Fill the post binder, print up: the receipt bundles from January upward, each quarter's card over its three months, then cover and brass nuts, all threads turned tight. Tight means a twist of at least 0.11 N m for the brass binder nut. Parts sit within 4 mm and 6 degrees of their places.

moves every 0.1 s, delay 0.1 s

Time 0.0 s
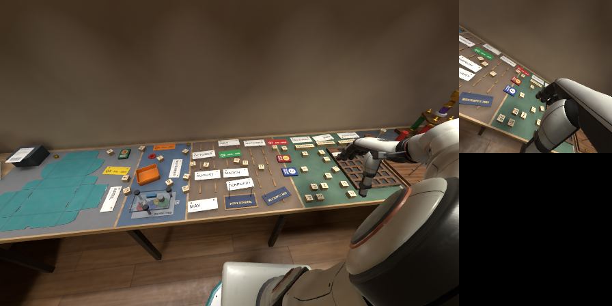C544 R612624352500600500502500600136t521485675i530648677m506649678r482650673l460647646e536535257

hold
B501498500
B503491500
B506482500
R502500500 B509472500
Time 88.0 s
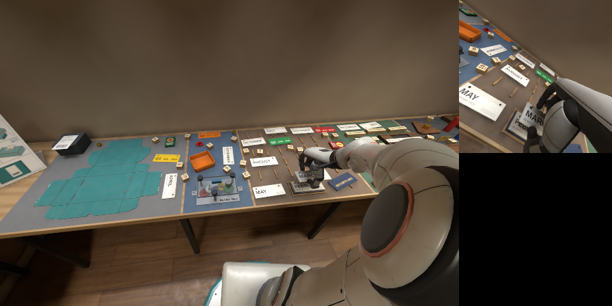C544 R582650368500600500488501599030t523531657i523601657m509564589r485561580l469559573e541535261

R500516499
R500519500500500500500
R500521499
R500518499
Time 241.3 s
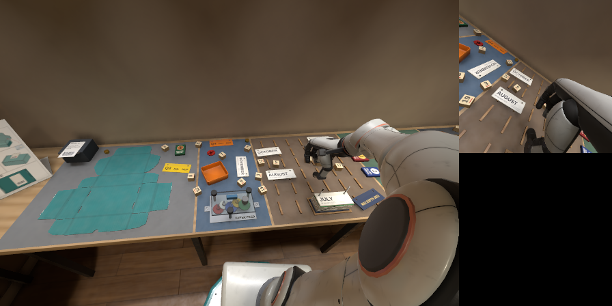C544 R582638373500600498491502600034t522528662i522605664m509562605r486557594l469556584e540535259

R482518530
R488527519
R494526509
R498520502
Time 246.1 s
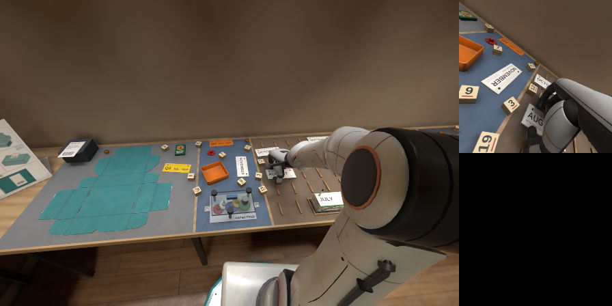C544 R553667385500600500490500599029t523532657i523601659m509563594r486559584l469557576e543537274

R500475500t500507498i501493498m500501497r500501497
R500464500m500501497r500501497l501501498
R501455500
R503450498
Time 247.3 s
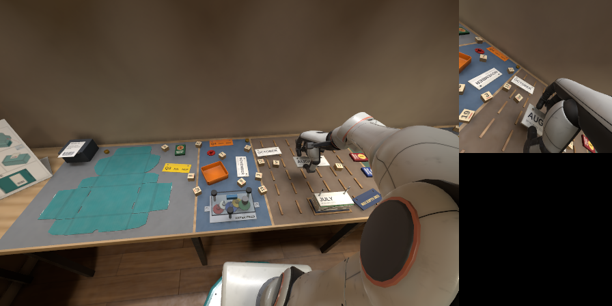C544 R582635373499600501490499600030t523532657i523601659m509564590r486560580l469559573e539535258

R549498479
R550498479
R548499481
R546499481
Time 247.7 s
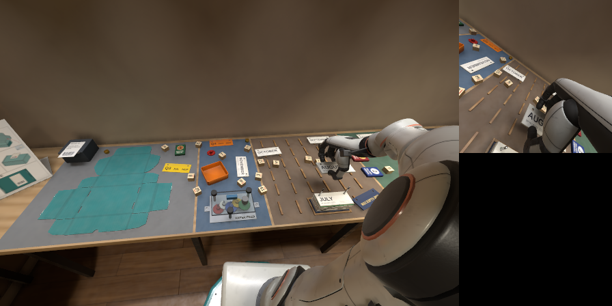C544 R603634365499600501491499600030t523532657i523601659m509564590r486560580l469559573e543536263

R542499482499501500500
R532498487
R522499491
R510499495
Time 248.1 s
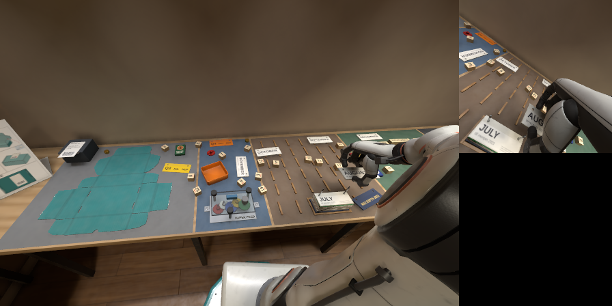C544 R620633358499600500492500600030t523532657i523601659m509564590r486560580l469559573e549536267

R503500499
hold
R499499500500500499500
hold
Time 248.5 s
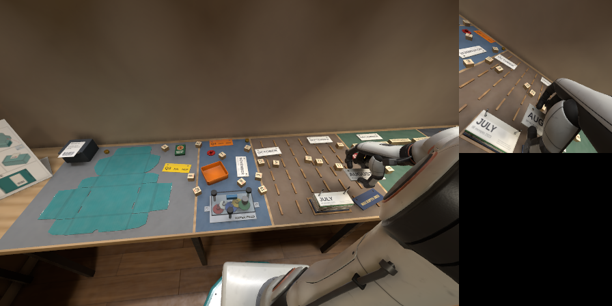C544 R621633357499600500492500600030t523532657i523601659m509564590r486560580l469559573e550536267

hold
hold
R491505495500500499500
R482511489
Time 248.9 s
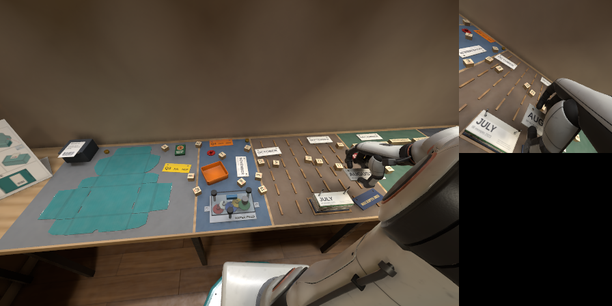C544 R620634356500600500492500600030t523532657i523601659m509564590r486560580l469559573e548536266

R474515484501499499500
R471517482501499498500
R474514484
R478510486
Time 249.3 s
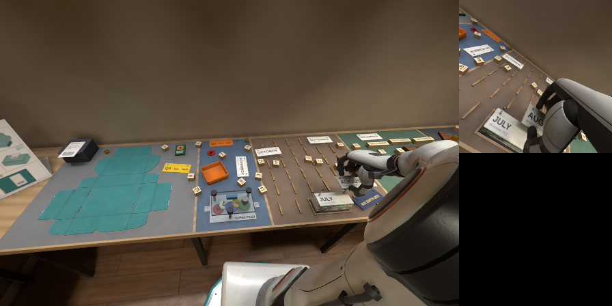C544 R610640350503600501491499600030t523532657i523601659m509564590r486560580l469559573e539535259

R482505488
R485503490t501508497i501494498m500500499r499501499l500500499
R491501495
hold
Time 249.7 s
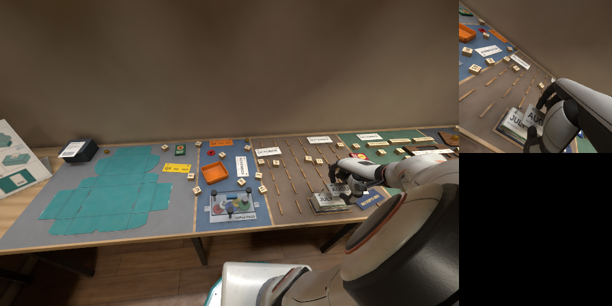C544 R603643346503600501491499600029t523532657i523601659m509564590r486561580l469559572e534536255

hold
hold
R500500500500499500500
hold
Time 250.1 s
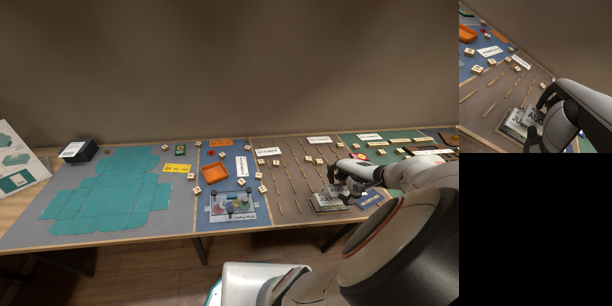C544 R602643346502600501491499600029t523532657i523602659m509564589r485561579l469559572e534536256

hold
hold
R499499499
R497499499
R495499498
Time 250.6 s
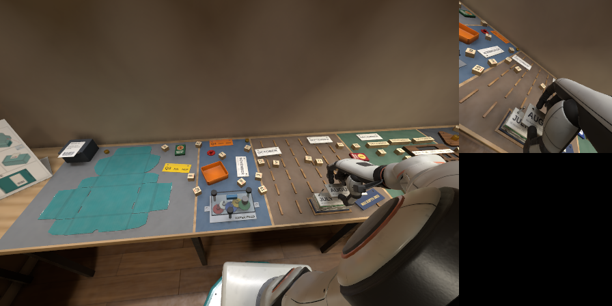C544 R602643345502600501490499600029t523532657i523602659m509564589r485561579l469559572e534536255

R494500498501500500500
R494500498
R494500498
R495499499
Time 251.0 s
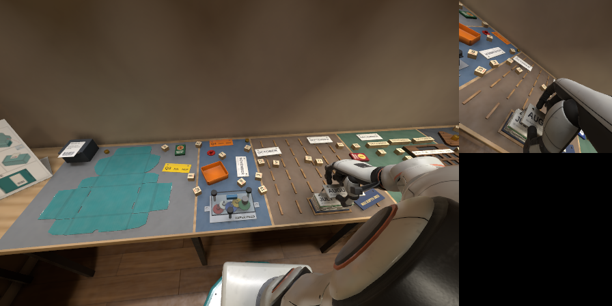C544 R599643344503600502490498600029t523532657i523602659m509564589r485561579l469559572e531536253

R495500499501500500500
R494500498
R495501499
R497501500
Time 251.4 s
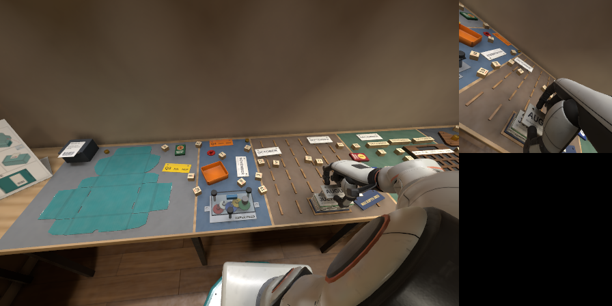C544 R597643344503600503490497599029t523532657i523602659m509564589r485561579l469559572e530536252

R500503501
R501504502
R501504502
R500504500
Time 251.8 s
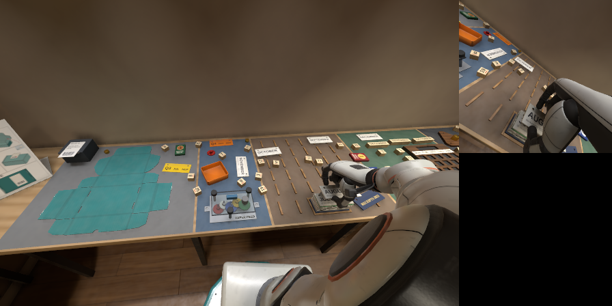C544 R597645345503600503490498599029t523532657i523602659m509564589r485561579l469559572e531536253

R500504499
R500504499
R500503500
hold
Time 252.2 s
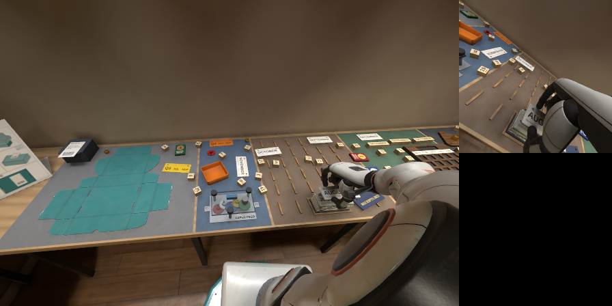C544 R597646345502600503490498599029t523532657i523602659m509564589r485561579l469559572e531536253

hold
hold
R500501500
R500504500501499499500
R500505500
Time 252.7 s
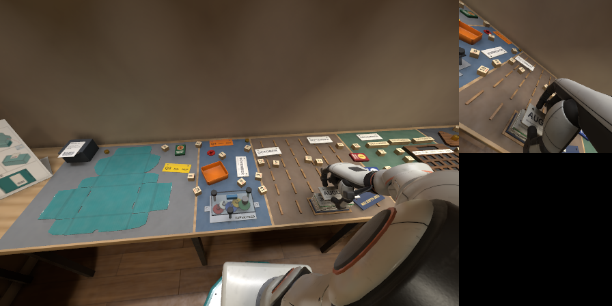C544 R597647345503600503490497599029t523532657i523602659m509564589r485561579l469559572e532536254

R500505500500500500500
R500504500
hold
hold
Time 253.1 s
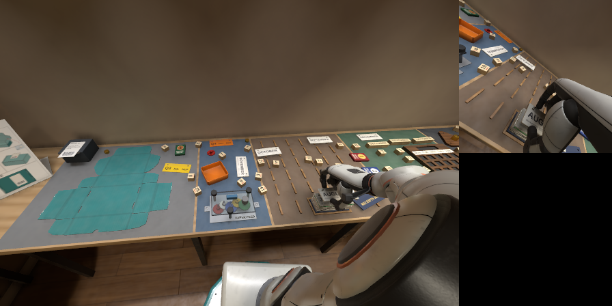C544 R597649345503600503490497599029t523532657i523602659m509564589r485561579l469559572e533536254

hold
R499503499
R499508499
R500512500
R500513500
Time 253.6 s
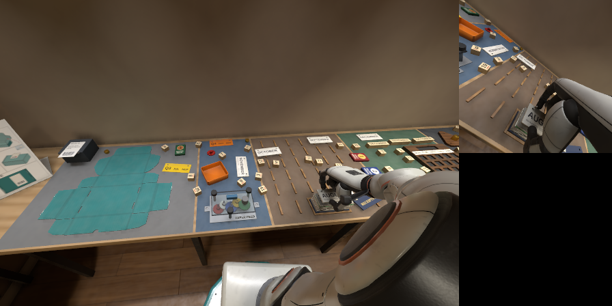C544 R597652345503600503490497599029t523532657i523602659m509564589r485561579l469559572e534536255

R500510500
R500506500
R500504500
R500503500
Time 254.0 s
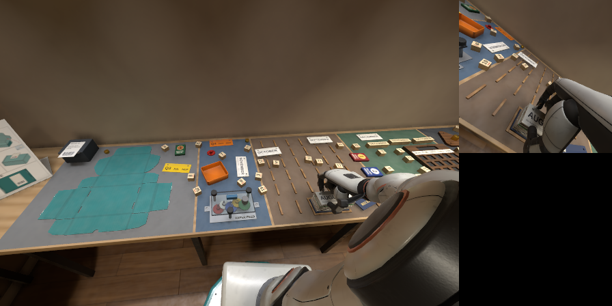C544 R597656345503600503490497599029t523532657i523602659m509564589r485561579l469559572e536536257

R500502500
hold
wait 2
Rt500503499i500496499
R500499499t500501500i500499500
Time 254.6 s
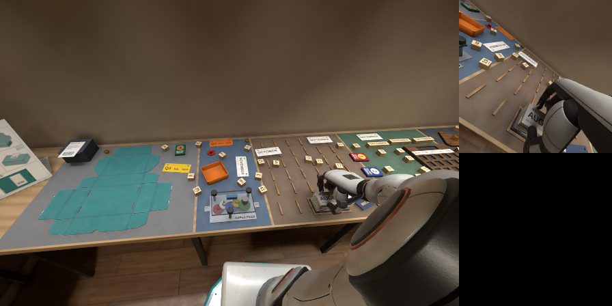C544 R597657345503600503490497599029t523532657i523602659m509564589r485561579l469559572e536535257

R500498499t500499501i500501502
R500497500t497498504i499502504
R500496500t498499503i499502504
R499494500t497498504m500498507r500498506l501498505
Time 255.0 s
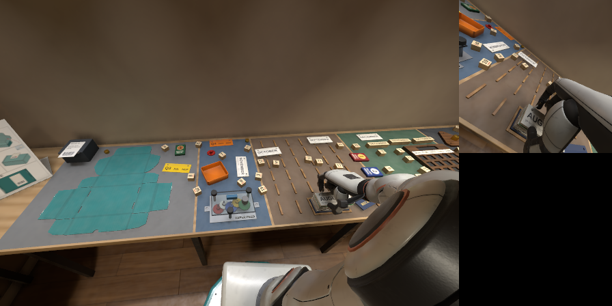C544 R597655345503600503490497599032t521531660i522604662m509564589r485561579l469559572e536536257

R500488500t498499502i500501501m500499508r500498505l500498504
R500481500499500501500t498498501m500501510r500497510l501497508
R501474500498500501500t501498500m500500509r500500506l501499505
R500472501498500502500t503498500m500499507r500500505l501500504
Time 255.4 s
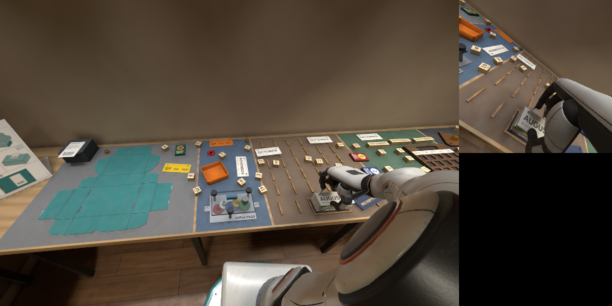C544 R597648345502600502490498599034t520529662i522605663m509563600r486558589l469556580e532536254

R500474501498500502500t502499500m500499505r500500503l501500502
R500481500r500500503l501499503
R500491500r500500502l500500502
R500497500r500499502l501500502
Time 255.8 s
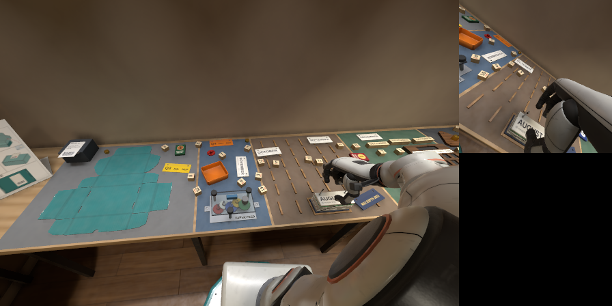C544 R597639345501600500490500599034t522528662i522605663m509562605r486558592l469556583e530536252

hold
hold
B503497500
B512488500
B523477500
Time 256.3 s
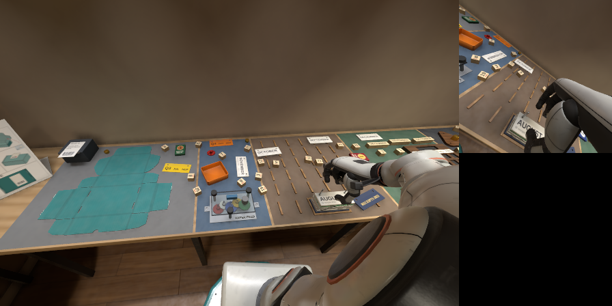C544 R597639345501600500490500599034t522528662i522605663m509562605r486557594l470556584e532536254

R503501502 B529471500
B527472500
B519480500
B508491500
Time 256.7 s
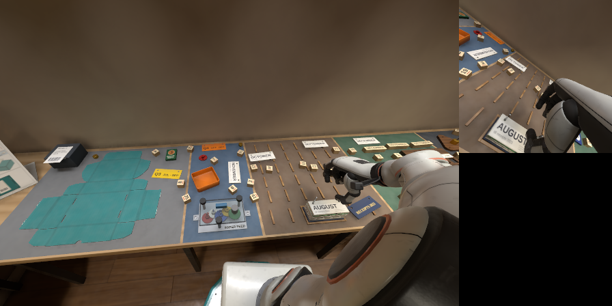C544 R597640344500600500490500599034t522528662i522605663m509562605r486557594l470556584e531536253

hold
hold
hold
hold
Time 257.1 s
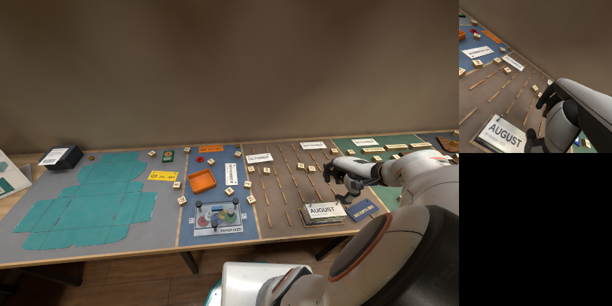C544 R597639345501600500490500599034t522528662i522605663m509562605r486557594l470556584e530536252

R501499501t500500501i500501501
R503493507t500496508i499506511
R506487515t500493514i499507513
R512490529t503495511
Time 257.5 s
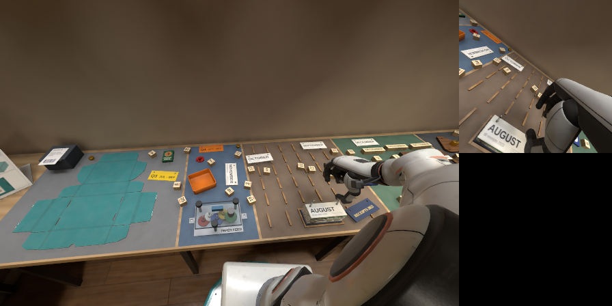C544 R598637347501600500490500599040t522525667i521610671m509562605r486557594l470556584e532536253

R517496540t500497506
R521500547t499498502
R521500549501501500500t499500500
R521500549
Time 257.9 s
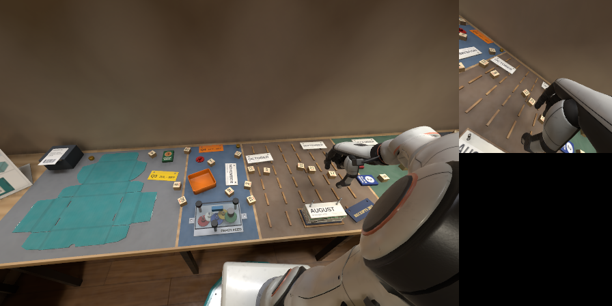C544 R606636365500600499489501599046t522520677i521612677m509562605r486557594l470556584e546536266

R522500550t500500499
R521500549
R520500549502501499500
R521500549
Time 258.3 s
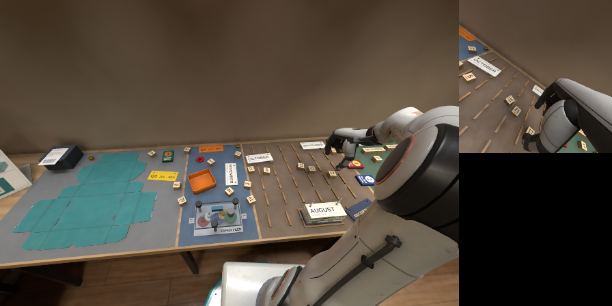C544 R615636387500600498490501600046t522520675i521612677m509562605r486557594l470556584e560541283

R521501549
R522504550
R520508548
R521512549502501499500
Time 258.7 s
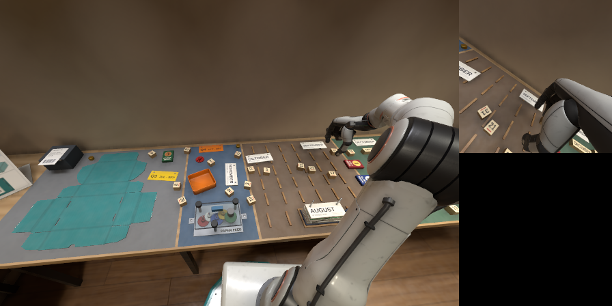C544 R624638408500600498491502600046t521520675i521612677m509562605r486557594l470556584e571551300

R520515548
R519517543
R517517538502501499500
R513514530
